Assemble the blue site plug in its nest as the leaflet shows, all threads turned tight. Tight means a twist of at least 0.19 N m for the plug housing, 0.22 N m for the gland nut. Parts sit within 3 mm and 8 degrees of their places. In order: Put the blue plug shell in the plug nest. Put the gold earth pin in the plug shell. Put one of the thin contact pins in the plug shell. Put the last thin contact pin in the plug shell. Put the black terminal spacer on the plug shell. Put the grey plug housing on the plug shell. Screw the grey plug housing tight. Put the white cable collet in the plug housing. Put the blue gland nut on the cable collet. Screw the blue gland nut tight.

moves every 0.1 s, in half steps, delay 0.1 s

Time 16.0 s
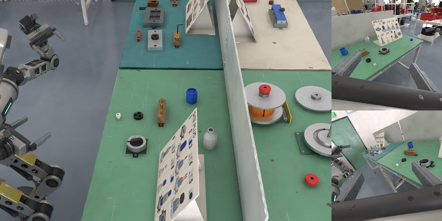C540 R378738511554511584582518445110e324798449 L370724630569523432428523435110e339779689

hold
B504500501
B514500505
B527500510
B540501515
B551501519
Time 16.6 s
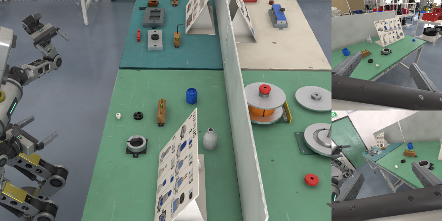C540 R390738513552511585583518447110e337798449 L378724631571523434430524433110e346779690

B558501521
B562501523
B562501523
B559501522
B552501520
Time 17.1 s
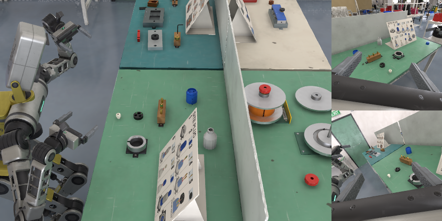C540 R427738521544511589587519454110e380798453 L405724638576523440436523427110e368779694

B543501516
B532501512
B520500507
hold
hold
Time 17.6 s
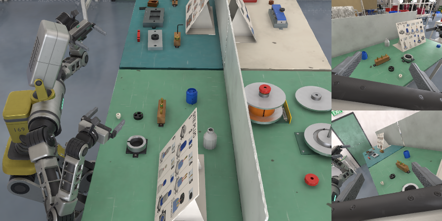C540 R444738526541511591589519458110e399798456 L418724642579524443438523425110e378779696

hold
hold
hold
hold
L531496497500494503500
L566492493499490504500
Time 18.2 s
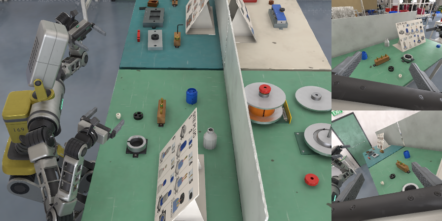C540 R443738525541511591589518458110e399798456 L418724641579523443439523424110e377778696

L591494491499486507500
L600498490499484507500
L586504491498484506500
L565508494497488503500e467448509
Re500500500 L554508498497490503500e507472501
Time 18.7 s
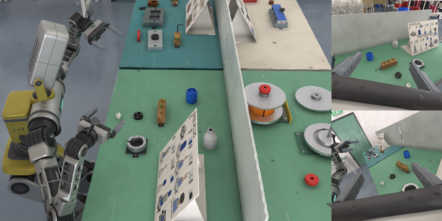C540 R444738525541511591589518458110e399798456 L441724639584529454448519417110e366763700

L552506497497492503472e549496497
L569514493498488506500e584510490
L591524491498484509500
L604532488499482510500
L606538489499482510500
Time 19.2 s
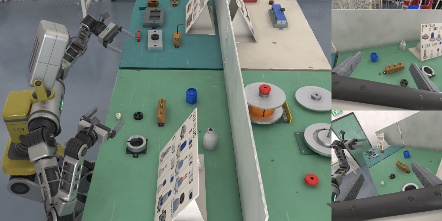C540 R444738525541511591589518458110e399798455 L457727638586532461455515412110e382764697

L604542491498482509500
L601546491497482510500
L599550491497480510500
L599552491498480512500
L596558492497482513500
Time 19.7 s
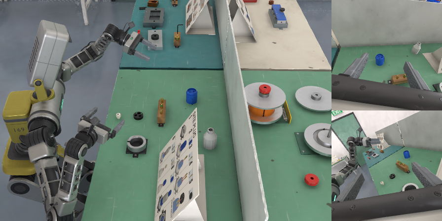C540 R444738525541511591589518458110e399798455 L488740634588541477471509405082e406767685

L593562492495482512500
L589568494495482512500
L586572494495482512500
L583578494495482512500
L578580495495482512500
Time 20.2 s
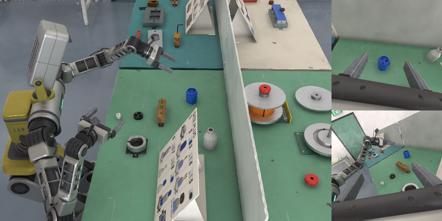C540 R444738525541511591589518458110e399798455 L512758632585551489486503401082e419771672

L564572496497486510500
L547556497498490509500
L528534500498492506500
hold
hold
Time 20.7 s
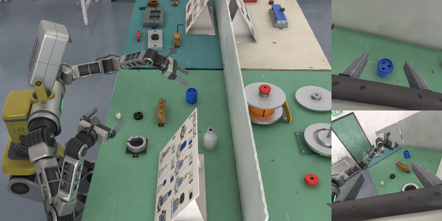C540 R444738525541511591589518458110e399798455 L525772630582558497496500400082e425773664

hold
hold
L508522496
L515544492
L519558490500502500500
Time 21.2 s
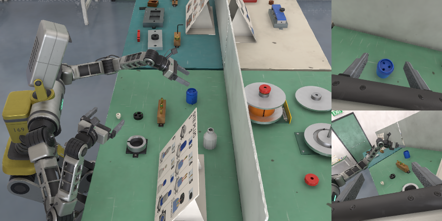C540 R443738525541511591589518458110e399798455 L526775630582558497496500400082e425775664

L521558491
L521554494
L518546497
L516538500
L513532500
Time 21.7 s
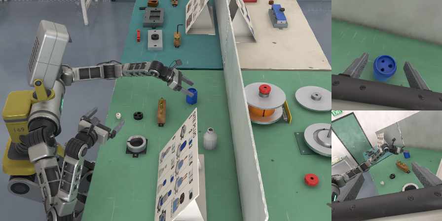C540 R444738525541511591589518458110e399798455 L532789628582558496495500400082e425780661

L507518498
L501506498
hold
L499500502500500500460
hold
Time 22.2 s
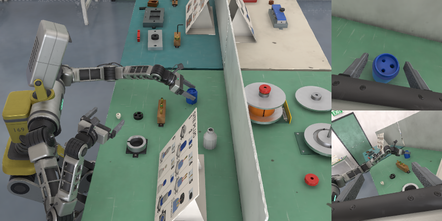C540 R444738525541511591589518458110e399798455 L533792628582557496495500400082e425781660

L500500500
hold
hold
hold
L497476495500504500500
L493450486500512500500
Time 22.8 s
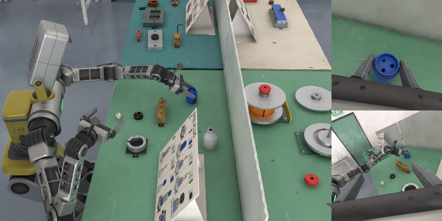C540 R444738525541511591589518458110e399798455 L533792628582558496495500400056e425780660

L480430468500530500500
L468426447498548499500
L460428433498556499500
L454434425500560500500
L446444418500560500500
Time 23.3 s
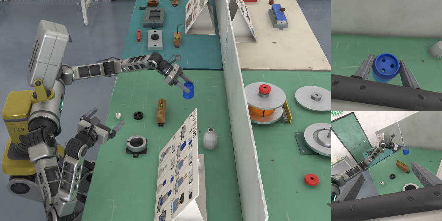C540 R444738525541511591589518458110e399798456 L525774616575557466459500409056e426773663

L440456413500560500500
L437470410500560500500
L435480409500560500500
L434494408500560500500
L431504408500558500500
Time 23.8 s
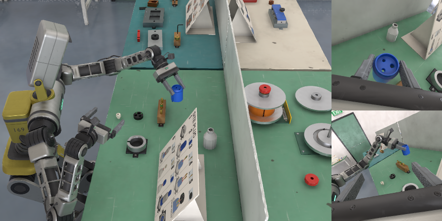C540 R444738525541511591589518458110e399798456 L509765592546557432417501444056e429771657

L433520412502558501500
L434532416502560501500
L436546423499560502500
L442554433499556502500
L456548450500544500500
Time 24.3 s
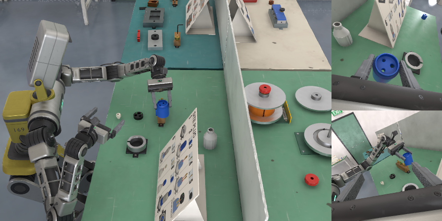C540 R444738525541511591589518458110e399798455 L491773570503557418400500496056e433775644

L471536466500532500500
L486520483500516500500
hold
hold
hold
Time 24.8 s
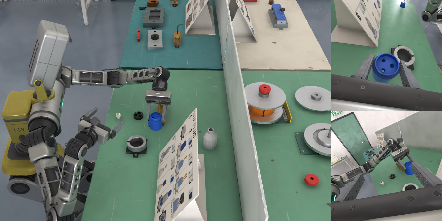C540 R444738525541511591589518458110e399798455 L485779563487557419401500516056e434776639

L482496485
L459494465500502500500
L442498448
L432504441500502500500
L430510441e492534491
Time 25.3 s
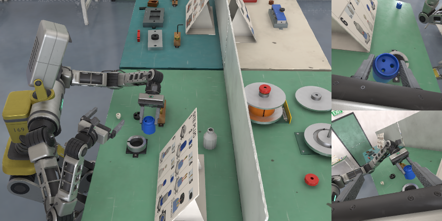C540 R444738525541511591589518458110e399798455 L474779553486557419401500517056e433780640

L436516446500502500500
L457520461
L477522478
L491520492
L498516499
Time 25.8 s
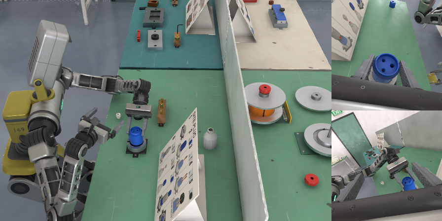C540 R444738525541511591589518458110e399798456 L464784544486557419402500518056e431786638

L502516501
L500520500
L500520500
L500520500
L500516500
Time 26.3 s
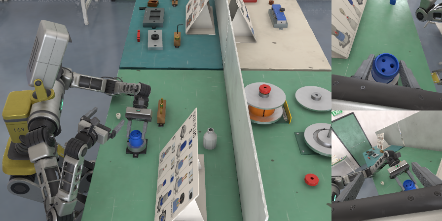C540 R444738525541511591589518458110e399798456 L464789544486557419402500518056e430789638

L500510500
hold
hold
hold
L500506500499500502516
hold
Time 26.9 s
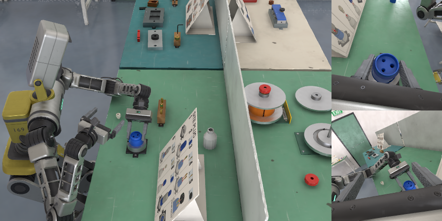C540 R444738525541511591589518458110e399798456 L464790544486558420402501518061e430789639

hold
L499506502
L499492507
L501468517
L510450535502494501500
L521452546503482500500
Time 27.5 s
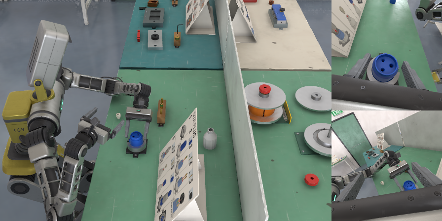C540 R444738525541511591589518458110e399798456 L464787546485557419402500518072e430788639

L533468564503468500500
L544478581500456500500
L549486594500448500460
L551492598503446500460
L551496598504446501460
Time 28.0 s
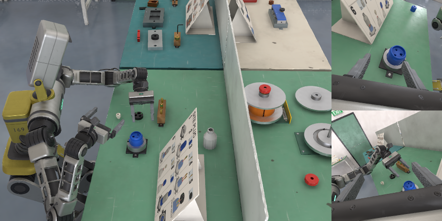C540 R444738525541511591589518458110e399798456 L475778567516559421402500481054e425784659

L553500599503448503484e468500554
L553506599502448501500
L550512599502448501500
L542512587502454501500
L533512567502464501500
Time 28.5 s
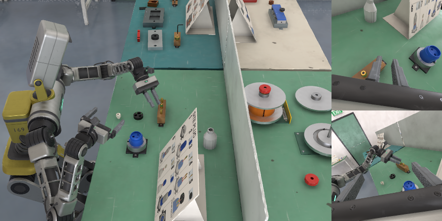C540 R444738525541511591589518458110e399798455 L488779594550561438423500437023e416784671

L521510541503476500500
L507506516
hold
L500500500
hold
L501506498
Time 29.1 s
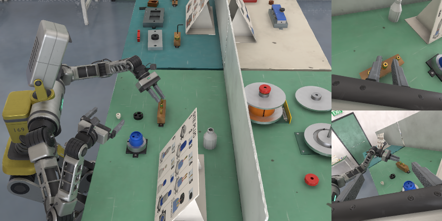C540 R444738525541511591589518458110e399798455 L492781601558561447432500426023e415784673

L504520495
L506530492499500502500
L508528494
L504520495
L503510497
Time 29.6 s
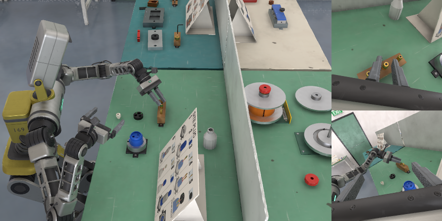C540 R444738525541511591589518458110e399798455 L493786600558562447432500426023e414786672

hold
L500500500
L499500502500500500477
hold
L500500500
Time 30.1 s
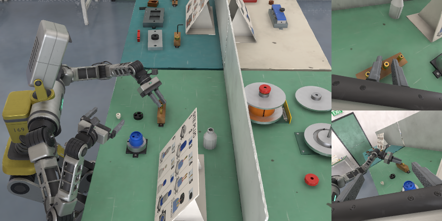C540 R444738525541511591589518458110e399798455 L493787600558562447432500426012e414787672

hold
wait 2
L500476500
L500452500
L500438500
L498438496
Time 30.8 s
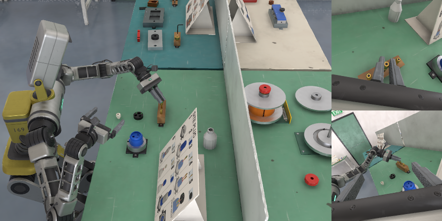C540 R444738525541511591589518458110e399798455 L493779600558562447432500426012e417783672

L487444478
L475450458
L465458436
L456464422
L451472415
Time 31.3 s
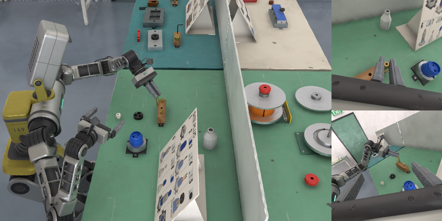C540 R444738525541511591589518458110e399798455 L486766587558562447432500426012e424775665

L450480411
L450488411
L448492409
L448498409
L450504411
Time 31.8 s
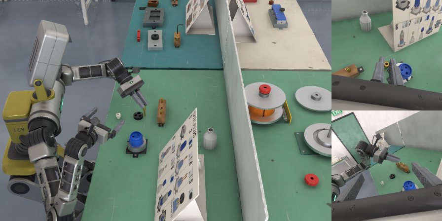C540 R444738525541511591589518458110e399798455 L472763563558562447433500426012e432770650

L453512416
L455518426
L470524449
L485530474
L495522491
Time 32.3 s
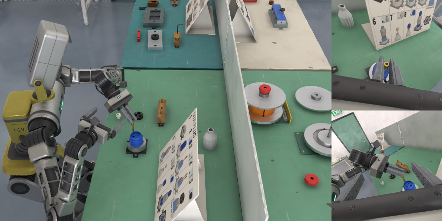C540 R444738525541511591589518458110e399798455 L463768547558562447433500426012e435771638

hold
hold
hold
L500512500
L500524500
L500524500
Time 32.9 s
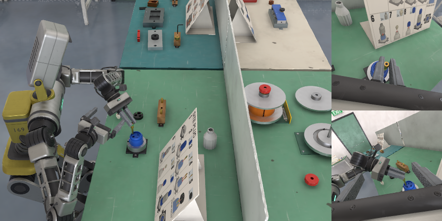C540 R444738525541511591589518458110e399798455 L463771546558562447432500426012e435773638

L500518500501500498500
L500524500
L500532500
L502538501
L500536500
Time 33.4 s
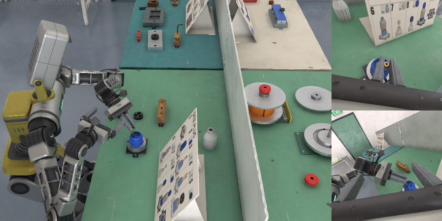C540 R444738525541511591589518458110e399798455 L463778546558562447432500426012e433777640

L500526500
L500512500
L500504500
hold
hold
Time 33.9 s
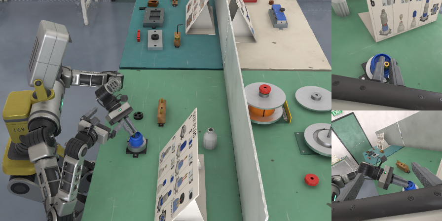C540 R444738525541511591589518458110e399798455 L463783546558561447432500426012e433780641

hold
L500502500500500500511
hold
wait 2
L499496502
L496476507
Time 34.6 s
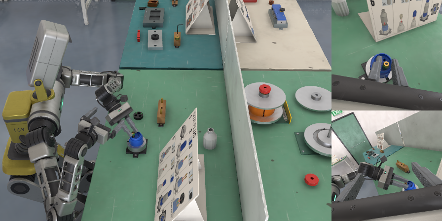C540 R444738525541511591589518458110e399798455 L463783546558561447432500426023e433780641

L497458519500498500500
L515462538500492500500
L536476559500488500500
L555490578500484500500
L565498588498478499500
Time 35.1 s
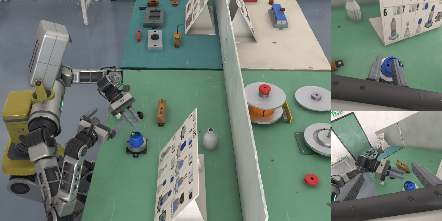C540 R444738525541511591589518458110e399798455 L469775559563561452439501421023e432776648

L568506593498478499500
L568512596498478499500
L567518595500478500500
L563520590500478500500
L550518571500482497500
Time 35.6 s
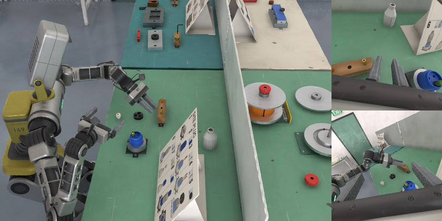C540 R444738525541511591589518458110e399798455 L487779584571561465456500410023e424779662

L536516551501488498500
L519508527500494500500
hold
L499500502
hold
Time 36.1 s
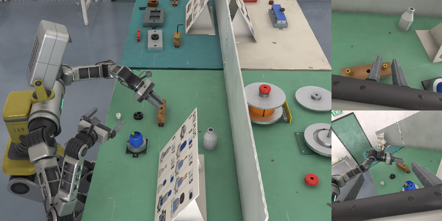C540 R444738525541511591589518458110e399798455 L492781591574560469461500408023e422780665

L500502500
L504514498
L508526496500498500500
L509528495
L507524495
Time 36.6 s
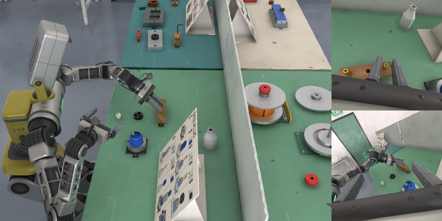C540 R444738525541511591589518458110e399798455 L493785590574560470462500407023e422782665

L503516497
hold
hold
L500498500500500500477
hold
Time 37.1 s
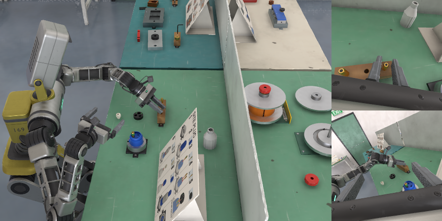C540 R444738525541511591589518458110e399798455 L494787590574560470462500407015e422783665

hold
hold
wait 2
L500476500
L500452500
L498442499
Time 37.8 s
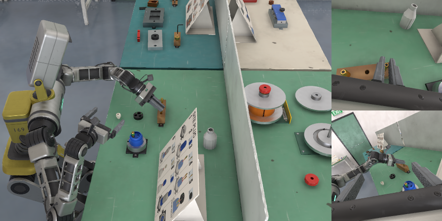C540 R444738525541511591589518458110e399798455 L494782590574560470462500407010e423780664

L496444492500502500500
L485452472500506500500
L471464447500512500500
L460472427501516498500
L453476413500518500500
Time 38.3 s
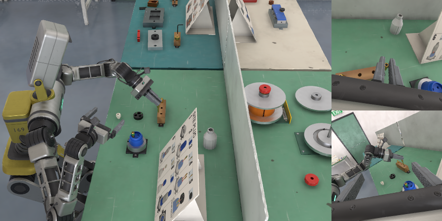C540 R444738525541511591589518458110e399798455 L488770580571560464455500411010e428774658

L449478408500520500500
L449480408500520500500
L449486408500520500500
L449490408500520500500
L451500415500520500500
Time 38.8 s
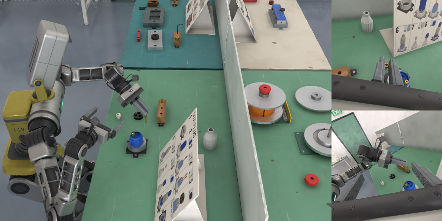C540 R444738525541511591589518458110e399798455 L474766555564560452439501420010e434770643

L456508424499518502500
L471518450499512502500
L485526474
L495520491498502499500
hold
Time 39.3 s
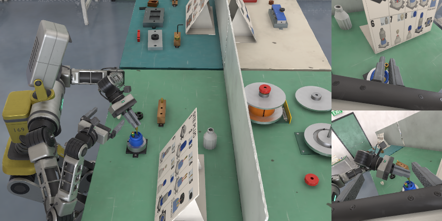C540 R444738525541511591589518458110e399798455 L468770543559560446432500426010e435772636

hold
hold
L500512503
L500522503502500501500
L502522501
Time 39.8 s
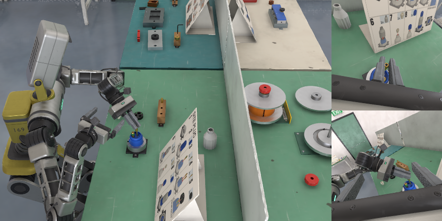C540 R444738525541511591589518458110e399798455 L468773543559560446432500426010e435773636

L500518500
L500524500
L500530500
L500530500
L500530500
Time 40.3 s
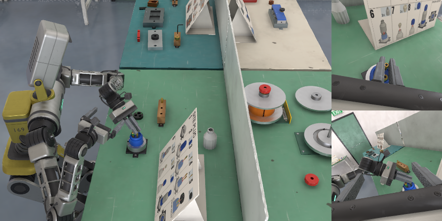C540 R444738525541511591589518458110e399798455 L468779543559561446432500426010e434777638

L500522500
L500512500
hold
L500502500
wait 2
L500500500500500500513
